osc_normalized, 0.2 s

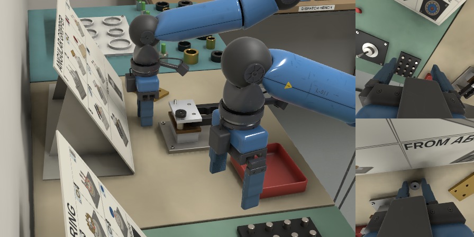R 602 -250 15, 0 0 -100, 0 -100 0, 35. L 534 217 162, 0 0 -100, 24 -97 0, 94. Base. Camera 819 961 770, -20 -83 -52, -98 22 4

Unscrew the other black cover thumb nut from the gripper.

[-0.001, 0.000, 0.042, 0.000, 0.000, 0.000, 0.25, 0.000, 0.000, 0.000, 0.000, 0.000, 0.000, -1.00, 0.000, 0.000, 0.000]
